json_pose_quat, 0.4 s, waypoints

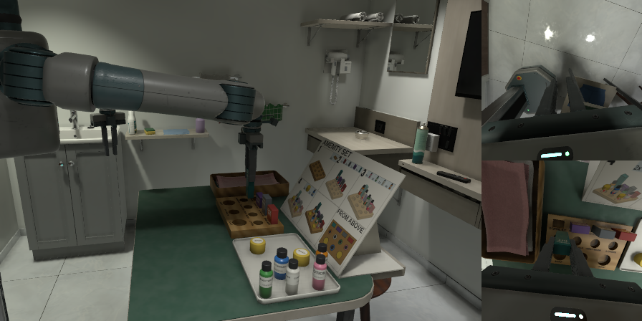R 711 -159 120, -1 0 -100, -38 -93 0, 33. L 380 377 132, 0 0 -100, 100 4 0, 22. Base. Camera -16 -1094 525, 57 77 -28, 81 -59 2
{"right": {"position": [0.711, -0.159, 0.120], "rotation": [0.001, 0.981, -0.193, -0.003], "gripper": 0.033}, "left": {"position": [0.380, 0.377, 0.132], "rotation": [0.000, -0.693, -0.721, 0.002], "gripper": 0.022}, "base": [0.000, 0.000, 0.000]}

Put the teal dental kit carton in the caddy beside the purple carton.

{"right": {"position": [0.742, -0.156, 0.108], "rotation": [0.000, 0.981, -0.192, 0.002], "gripper": 0.029}, "left": {"position": [0.380, 0.376, 0.132], "rotation": [0.000, -0.693, -0.721, 0.000]}}
